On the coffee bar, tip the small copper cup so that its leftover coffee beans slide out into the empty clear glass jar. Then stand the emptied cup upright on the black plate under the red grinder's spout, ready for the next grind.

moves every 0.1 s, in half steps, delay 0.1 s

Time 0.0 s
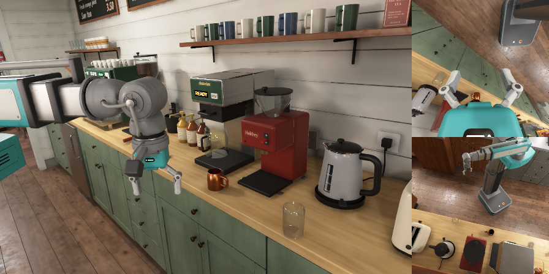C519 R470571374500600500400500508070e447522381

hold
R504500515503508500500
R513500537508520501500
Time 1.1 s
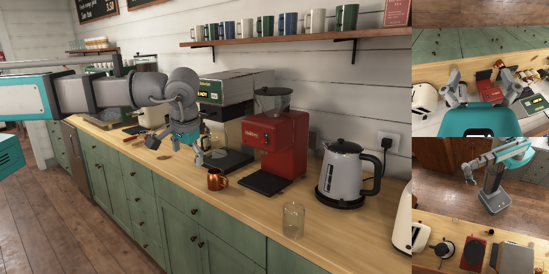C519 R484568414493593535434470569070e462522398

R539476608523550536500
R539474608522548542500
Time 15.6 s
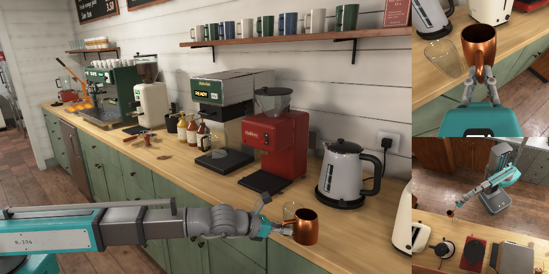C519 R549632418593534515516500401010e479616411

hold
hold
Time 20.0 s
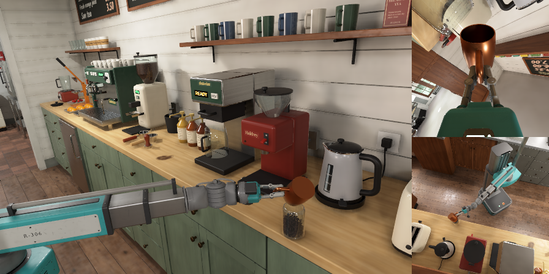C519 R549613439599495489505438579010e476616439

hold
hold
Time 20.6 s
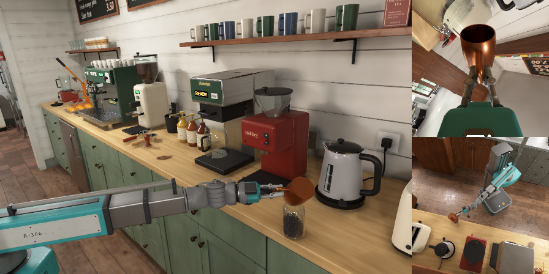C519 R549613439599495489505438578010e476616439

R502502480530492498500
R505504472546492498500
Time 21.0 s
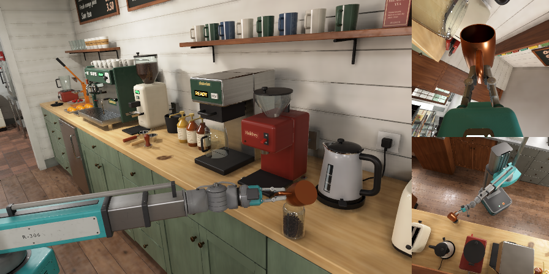C519 R549614434600497493501420560010e476616435

R504512471562498502500
R491514474562500505500
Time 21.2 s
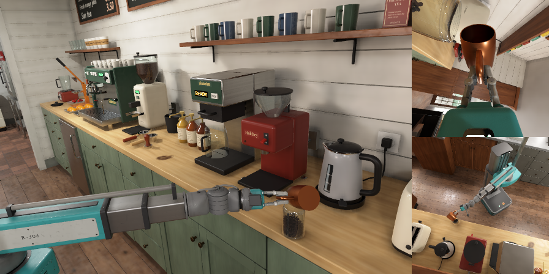C519 R550615431600499494502408539010e477616432

R474514475562502505500
R456516479562502505500
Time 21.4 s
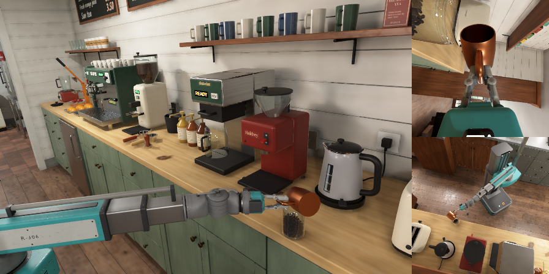C519 R549617428600503494504401516010e476616429

R447518484563502507500
R440520491562504508500
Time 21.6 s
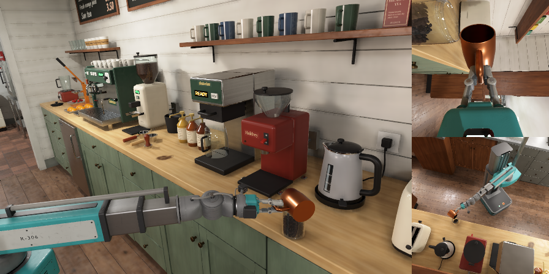C519 R543619426600507494506401492010e472616427

R439522496560504509500
R441524508560502512500
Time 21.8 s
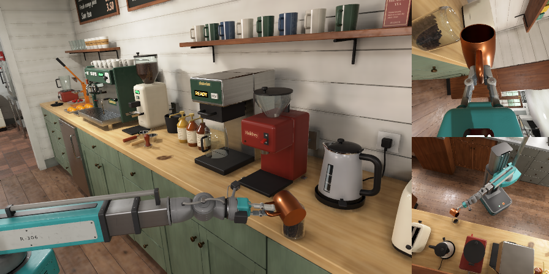C519 R537621425599512495509406469010e465616425

R446526520559500513500
R450526534557498515500
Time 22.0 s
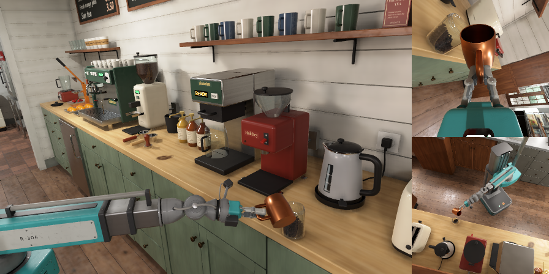C519 R530624426598517498513416448010e459616425

R452526546558496516500
R458524562560494518500
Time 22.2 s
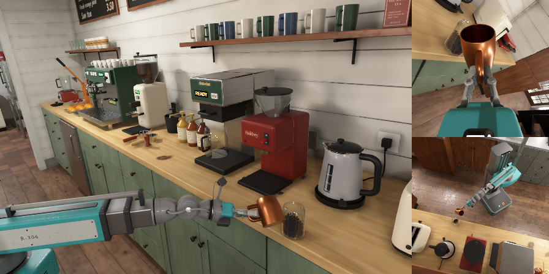C519 R525627431597523503519430431010e454616426

R464520578561494519500
R474516593561492519500
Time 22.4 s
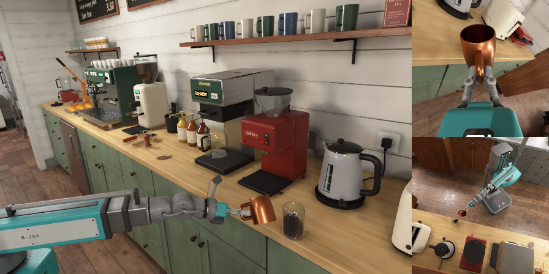C519 R520630438595528511525449418010e450616428

R481512605558490519500
R492508614552488518500
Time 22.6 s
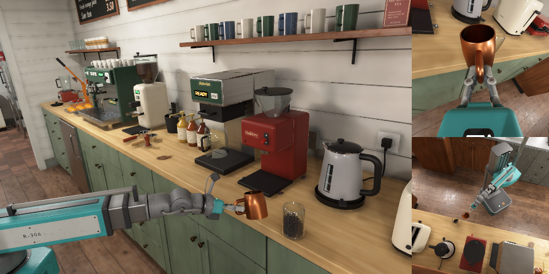C519 R517631448593532520530471409010e448616432

R502504619544486518500
R513500620527484511500
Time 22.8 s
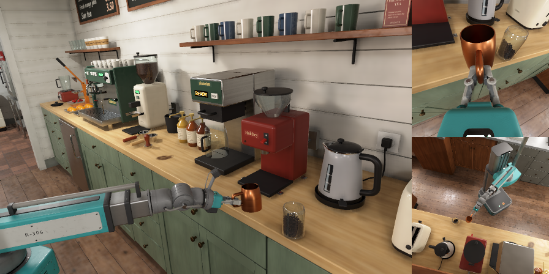C519 R516632461589534531536490407010e448616438

R523498617511484504500
R532498615503486500500
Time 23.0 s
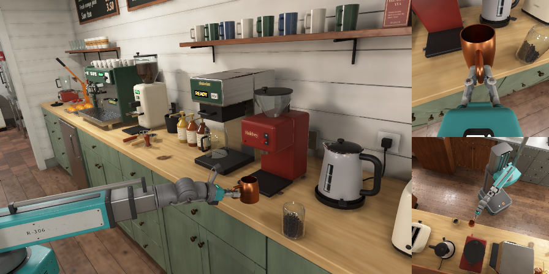C519 R518632474586534538541499409010e451616446

R538498612500488500500
R541498604499488498500
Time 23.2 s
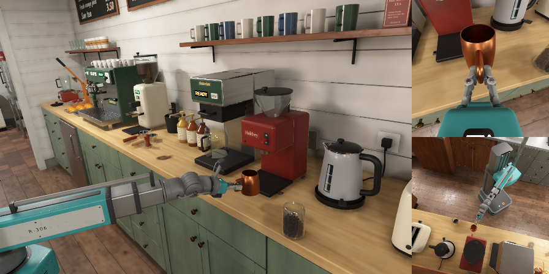C519 R521632487584534543545500411010e456616455

R542498593499490498500
R543498579500492500500
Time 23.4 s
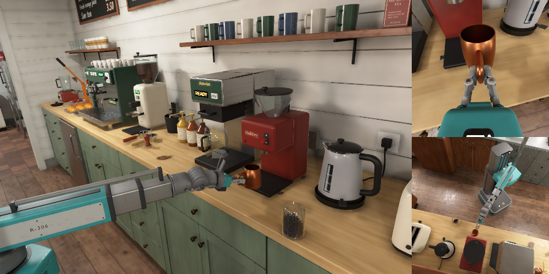C519 R526632497582534546549499413010e462616463

R543498569500494500500
R542498562500494500500
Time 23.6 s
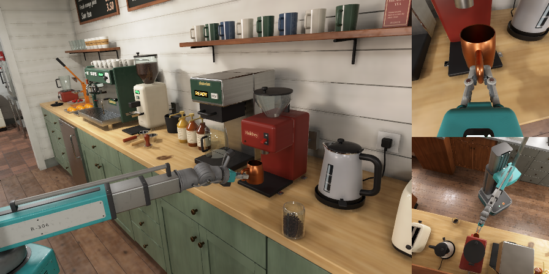C519 R530632506581534548551499414010e467616471

R542498556500494500500
R539498546
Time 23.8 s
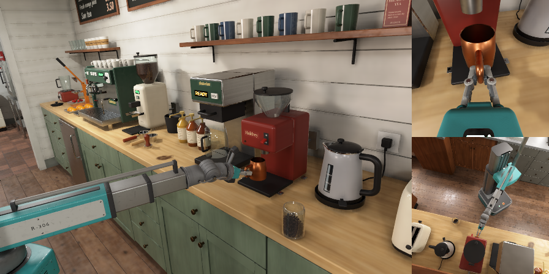C519 R535632513580534550553499415010e473616476

R533498535
R524496522
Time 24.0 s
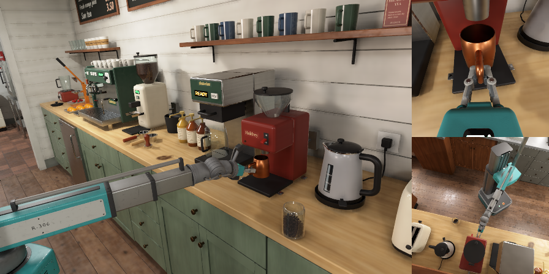C519 R539632517579534550554499416010e478616481

R516498513
R508498506502498499500
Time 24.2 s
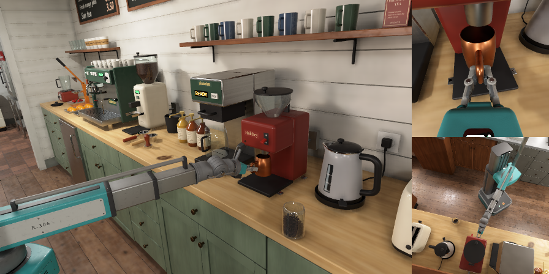C519 R542632519579534550554499416010e480616483

hold
hold
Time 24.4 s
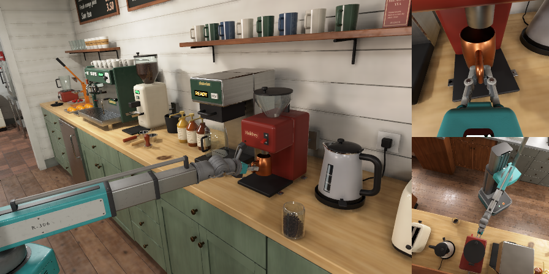C519 R542632520579534551555499416010e482616484

hold
R500502500
R500514500e500514500
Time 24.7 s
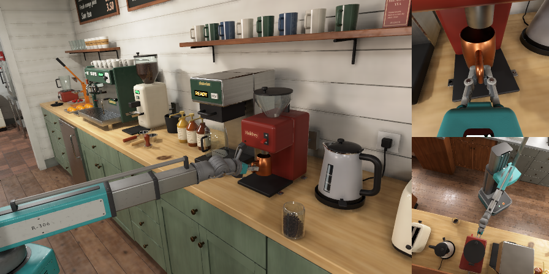C519 R542632520579534551555499416010e482616484

R500530500e500530500
R500542500e500540500
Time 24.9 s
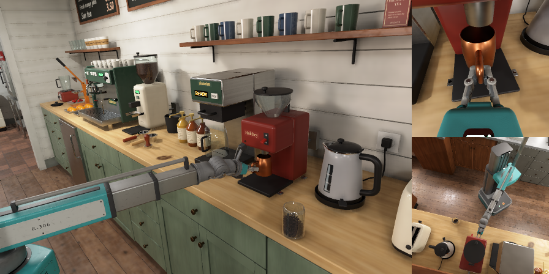C519 R542634520579534551555499416010e482617484

R500542500e500542500
R500532500e500532500
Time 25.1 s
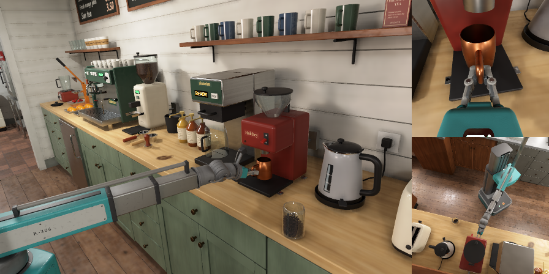C519 R542638520579534551555499416010e482622484

R500514500
hold
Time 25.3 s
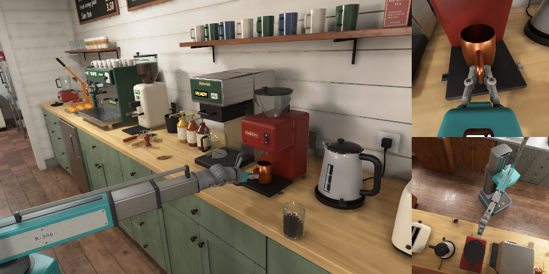C519 R542642520579533551555499416010e482626484

hold
hold
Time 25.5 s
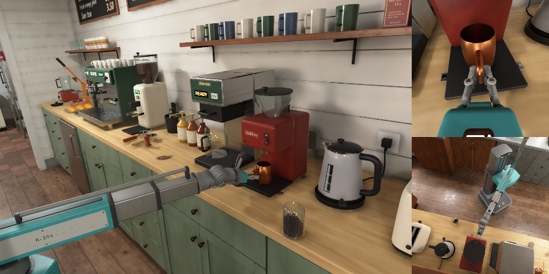C519 R542642520579533551555500416010e482626484

R500502500500500500535
hold
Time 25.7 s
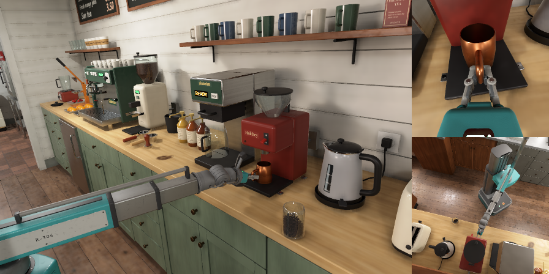C519 R542642520579533551555499416010e482626484

hold
hold
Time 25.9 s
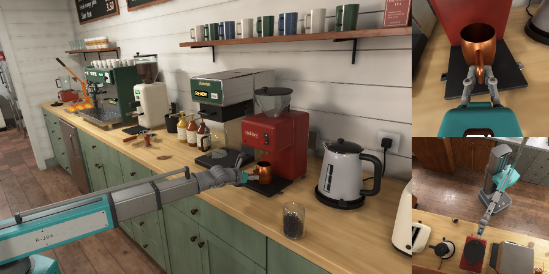C519 R542643520579533551555500416016e482626484

hold
hold
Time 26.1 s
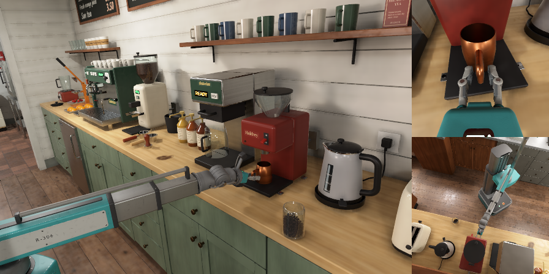C519 R542643520579533551555500416032e482626484

hold
hold
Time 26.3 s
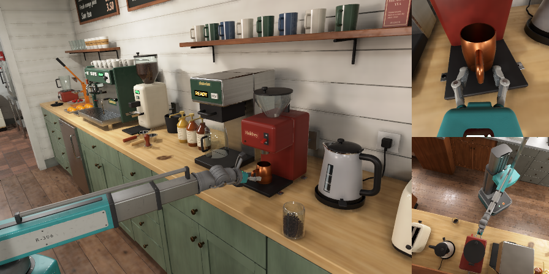C519 R542643520579533551555499416045e482626484

R499500498
R487500490
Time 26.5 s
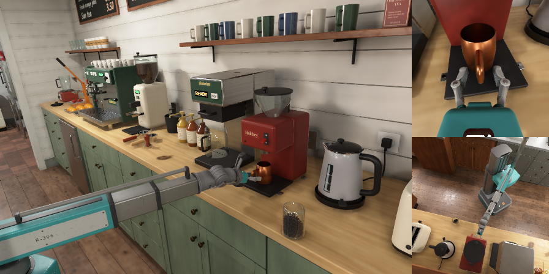C519 R542643520579533551555499416045e482626484

R469498479
R446498467
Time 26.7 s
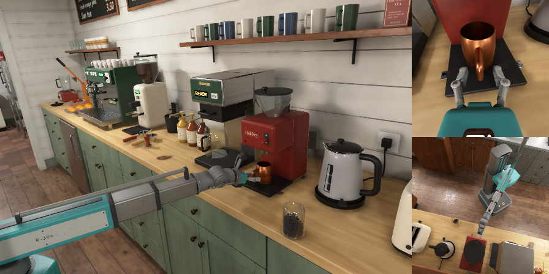C519 R540643519579533551555499416045e481626483

R430500457
R423500453
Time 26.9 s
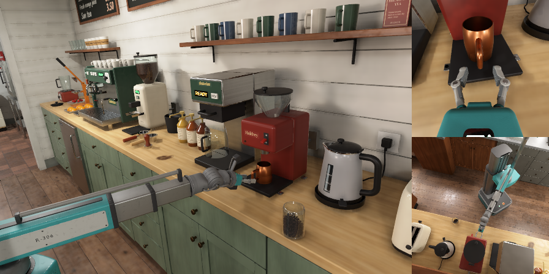C519 R534643515579533551555499416045e475626480

R426500453
R438500461
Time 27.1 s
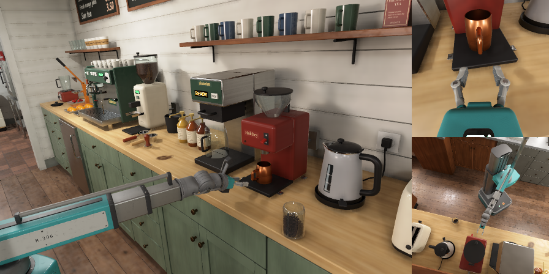C519 R525642509579533551555499416045e467626475

R455500472
R479500484
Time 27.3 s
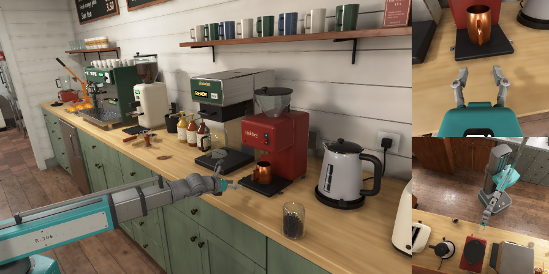C519 R519642505579533551555500416045e459626470

hold
R500500500
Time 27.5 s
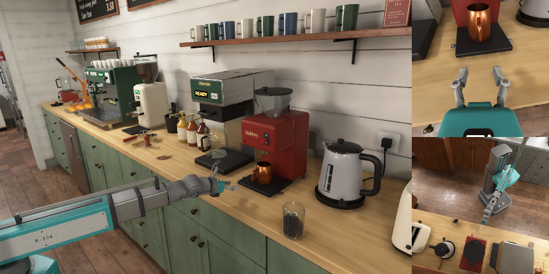C519 R517642504579533551555500416045e456626468

hold
hold
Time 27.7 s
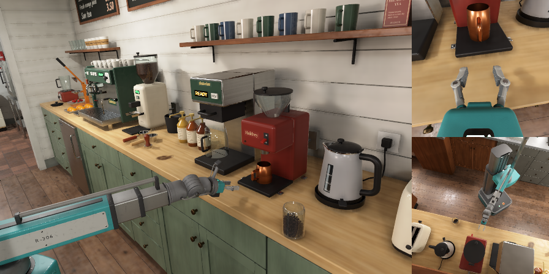C519 R517642504579533551555500416045e456626468

hold
hold
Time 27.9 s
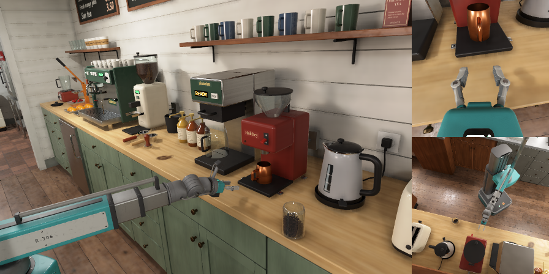C519 R517643504579533551555500416045e456626468

hold
hold
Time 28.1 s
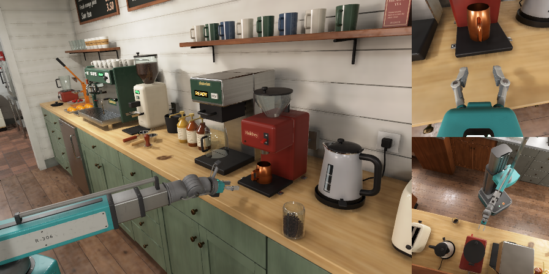C519 R517643504579533551555500416045e456626468

hold
hold
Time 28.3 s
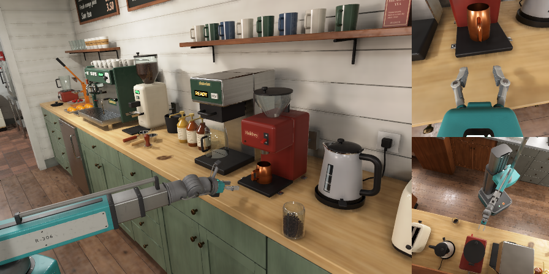C519 R517643504579533551555499416045e456626468

done
